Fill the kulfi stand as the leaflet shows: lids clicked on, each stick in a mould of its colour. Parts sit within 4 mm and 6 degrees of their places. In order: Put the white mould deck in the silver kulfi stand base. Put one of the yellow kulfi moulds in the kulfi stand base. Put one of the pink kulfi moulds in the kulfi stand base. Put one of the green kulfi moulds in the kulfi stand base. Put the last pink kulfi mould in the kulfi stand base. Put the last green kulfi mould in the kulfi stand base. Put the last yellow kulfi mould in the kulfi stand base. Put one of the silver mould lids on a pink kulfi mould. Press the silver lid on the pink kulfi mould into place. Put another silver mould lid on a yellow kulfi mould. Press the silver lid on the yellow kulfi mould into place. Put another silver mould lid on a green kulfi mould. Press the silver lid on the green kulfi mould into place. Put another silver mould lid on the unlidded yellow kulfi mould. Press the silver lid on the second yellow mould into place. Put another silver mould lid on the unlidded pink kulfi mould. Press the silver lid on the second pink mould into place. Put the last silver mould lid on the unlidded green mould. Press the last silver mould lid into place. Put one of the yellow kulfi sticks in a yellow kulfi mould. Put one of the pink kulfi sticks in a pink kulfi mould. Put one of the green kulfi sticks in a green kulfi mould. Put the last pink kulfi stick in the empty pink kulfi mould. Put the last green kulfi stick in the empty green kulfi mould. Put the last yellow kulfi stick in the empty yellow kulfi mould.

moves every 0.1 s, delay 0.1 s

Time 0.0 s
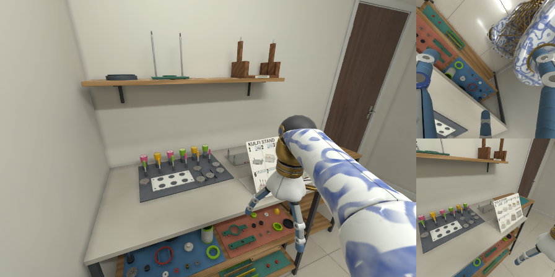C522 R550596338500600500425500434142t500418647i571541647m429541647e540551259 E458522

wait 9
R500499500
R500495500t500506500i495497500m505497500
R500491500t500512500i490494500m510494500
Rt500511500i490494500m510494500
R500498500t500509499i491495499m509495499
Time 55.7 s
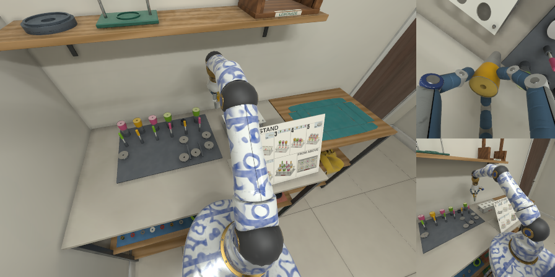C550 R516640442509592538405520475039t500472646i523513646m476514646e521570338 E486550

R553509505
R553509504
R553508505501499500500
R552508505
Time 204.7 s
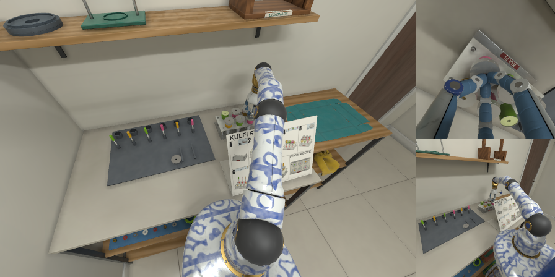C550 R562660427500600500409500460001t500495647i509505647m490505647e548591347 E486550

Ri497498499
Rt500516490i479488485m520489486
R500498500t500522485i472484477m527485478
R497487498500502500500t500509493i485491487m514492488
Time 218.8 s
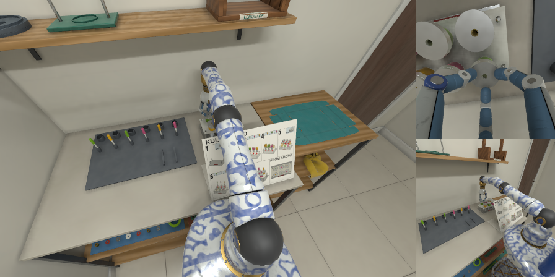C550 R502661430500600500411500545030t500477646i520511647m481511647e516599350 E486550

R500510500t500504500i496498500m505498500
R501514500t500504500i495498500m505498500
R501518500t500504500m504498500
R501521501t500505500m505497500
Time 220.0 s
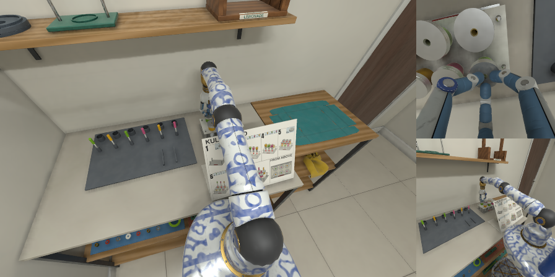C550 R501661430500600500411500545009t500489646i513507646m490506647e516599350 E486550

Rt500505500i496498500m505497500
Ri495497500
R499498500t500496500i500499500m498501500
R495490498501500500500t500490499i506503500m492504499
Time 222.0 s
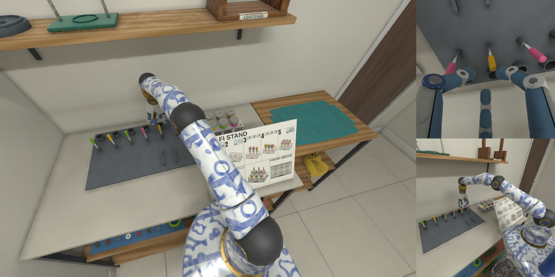C550 R436657410493598516410487541036t500474647i523513647m477513647e486584333 E486550

hold
R500500500
hold
R500502500t500503500i497498500m503498500
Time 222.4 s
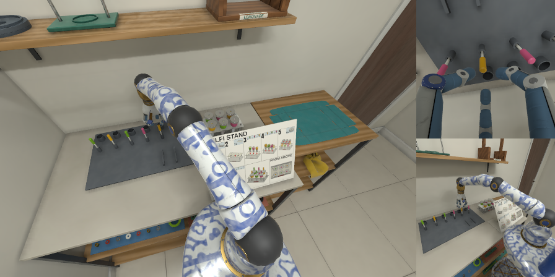C550 R433657409493598516410487541036t500474647i523513647m477513647e485586333 E486550

R501509499t500505500i495497500m505497500
R503518498t500505500
R502520499t500505500i495497500m505497500
R501517500t500505500i495497500m505497500
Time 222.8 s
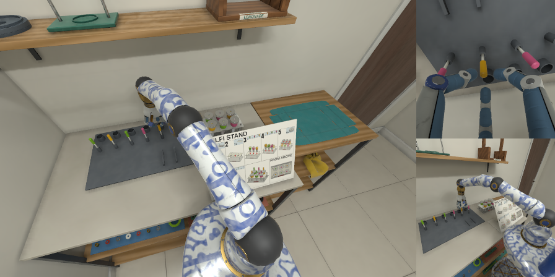C550 R434661409493598516410487541028t500478647i519511647m481511647e485586333 E486550

R500511500t500505500i495497500m505497500
R500505500t500505500i495497500m505497500
R500502500t500505500i495497500m505497500
Rt500505500i495497500m505497500
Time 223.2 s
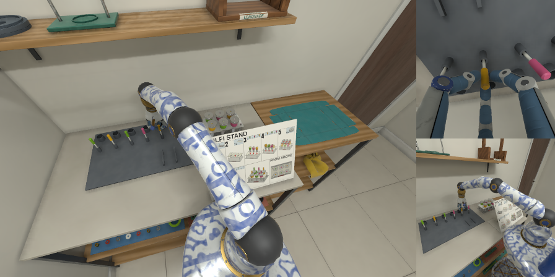C550 R434666409493598516410487541016t500484647i513508647m486508647e484588334 E486550

Rt500505500i495497500m505497500
Rt500502499i496498498m504498498
Rt500505497i492496495m508496495
Rt500508495i488493492m512493492
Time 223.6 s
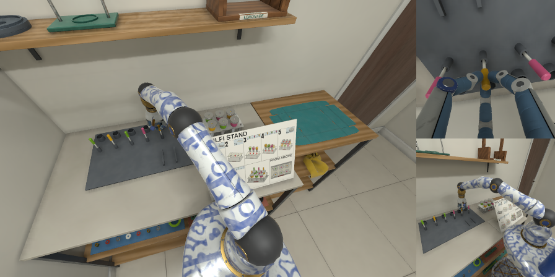C550 R434666409493598516410487541009t500487647i511506648m489506648e484588334 E486550

hold
R500497500
R500486500
R501473500
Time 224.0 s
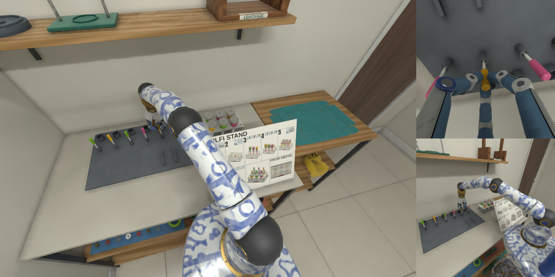C550 R434666409493598516410487541008t500487646i510505647m490506647e484588334 E486550

R504460500
R508453502500501500500
R518453506499502500500
R529458509499503500500
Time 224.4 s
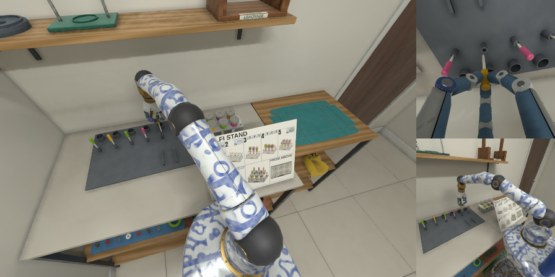C550 R436650409493598516410486542008t500487646i510505647m490506647e486582332 E486550

R539467512500503500500
R545476513500503500500
R549483515500503499500
R551488516500503499500
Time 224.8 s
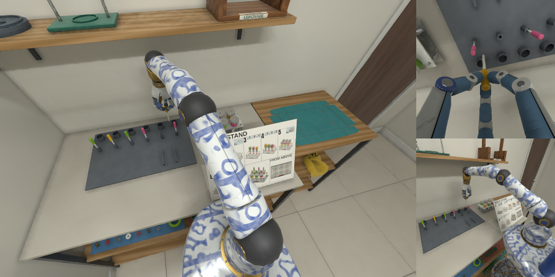C550 R451636414493598516412486546008t500487646i510505647m490506647e495574333 E486550

R551493515500503500500
R552496515500503500500
R553498516500503500500
R552499516500503499500
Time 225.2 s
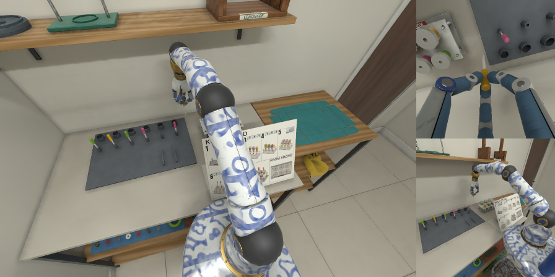C550 R473632420494598517414486549008t500487646i510505647m490506647e506569334 E486550

R551499515500503499500
R552499515500503500500
R552499516500503500500
R552499516500503500500
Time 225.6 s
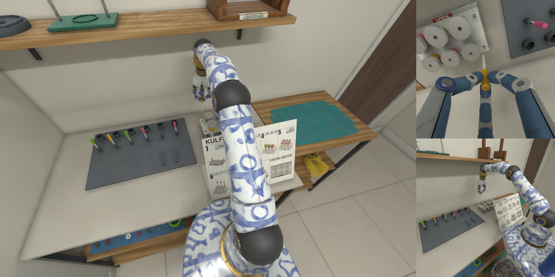C550 R496632427495598517416487553008t500487646i510505647m490506647e516569337 E486550

R551500516500503500500
R551500515500503499500
R549501515500502499500
R543503513500502500500
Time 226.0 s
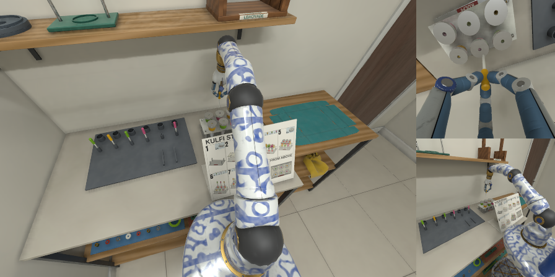C550 R519631434496599517419487557008t500487646i510505647m490506647e526576342 E486550

R532508510
R520511506
R508507503
R502502501
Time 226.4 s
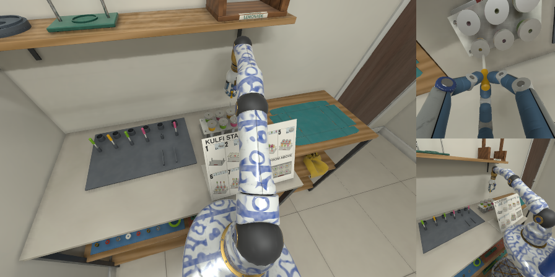C550 R533634438496599516420487558008t500487646i510505647m490506647e533585347 E486550

R500500500
hold
R500501500
R500506501498500500500
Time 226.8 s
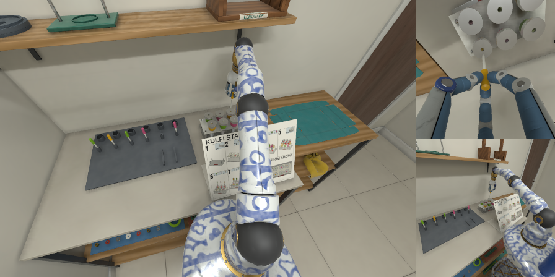C550 R534635438496599517420487558008t500487646i510505647m490506647e533586347 E486550

R500508501497500500500e499543514
Re499534510
R500502499
hold
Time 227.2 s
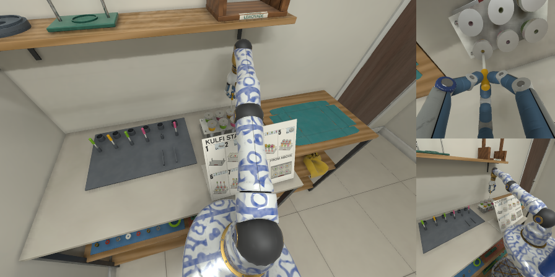C550 R534638438496599514420488559008t500487646i510505647m490506647e533597351 E486550

hold
R500502500e500484497
R500505498499500500500t500508496m510493494
R501509497
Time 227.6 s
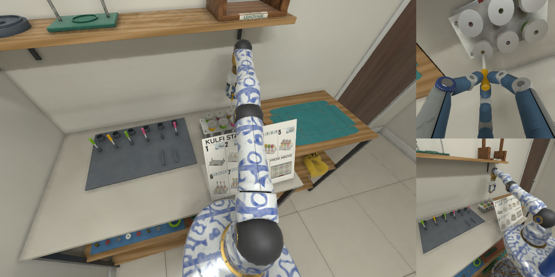C550 R534638438496599514420488558008t500487646i510505647m490506647e533595350 E486550

R500513500499500500500
R500515500
R500519501
R500519500
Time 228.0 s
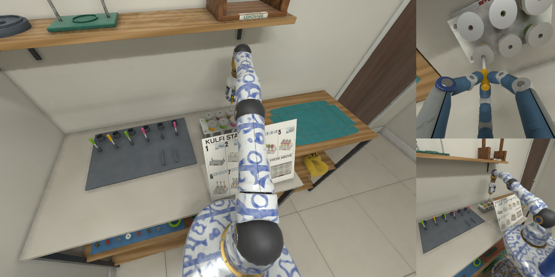C550 R534643438496599512420489559008t500487646i510505647m490505647e533592349 E486550

R500519500
R500515500
R501509500500500500500
R501505500
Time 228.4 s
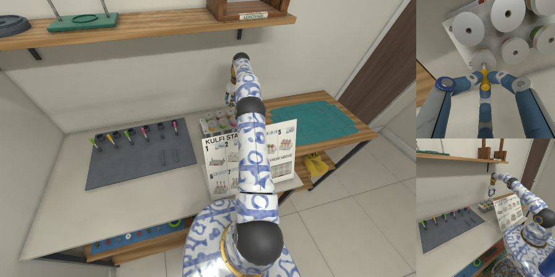C550 R534651438496599512420489559008t500487646i510505647m490505647e533590349 E486550

R500503500
hold
hold
R500500500
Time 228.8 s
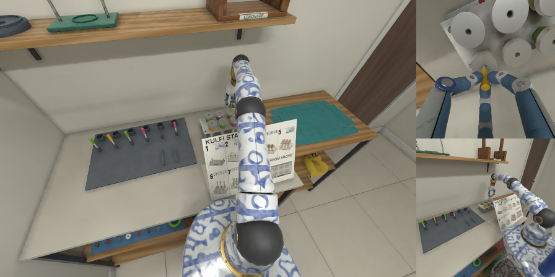C550 R534653438496599512420489559008t500487646i510505647m490505647e533590349 E486550

hold
Rt500507497i492495496m508496496
Rt500502499i497498499m503498499
R500499500t500499500i501500500m499500500
Rt500499500i501501500m499500500
Rt500498499i501501499m498501499
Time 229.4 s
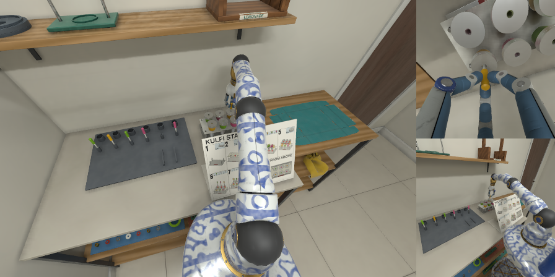C550 R534653438496599512420489559010t500486647i511506647m489506647e533590349 E486550

Rt500498499i502501499
Rt500494500i506503500m494504500
hold
Rt500497500i504503500
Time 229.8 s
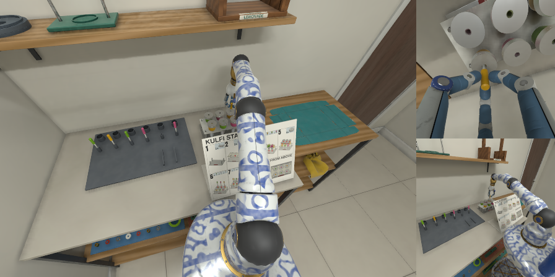C550 R534653438496599512420489559015t500483646i513507646m487507646e533591349 E486550

R500497500t500499500i502502500
R500486500t500494500i506504500m494504500
R497476499
R481479493500498500500
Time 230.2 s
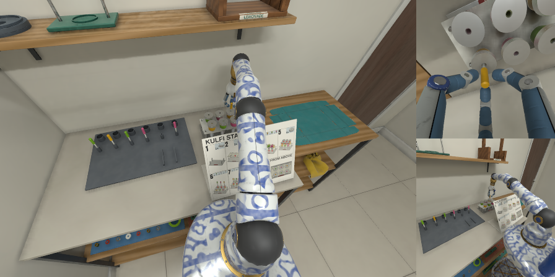C550 R534650438496599512420489559026t500479646i518510647m482510647e533591349 E486550

R463489488500497500500
R452498485501496500500
R450505484501496499500
R450508484501496499500
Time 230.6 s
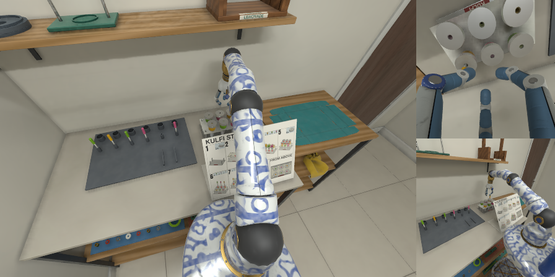C550 R520645434495599513418489555037t500474646i523513647m477513647e526580345 E486550

R449509484501496500500
R449508484501496500500
R449508484501496500500
R449508484501496500500
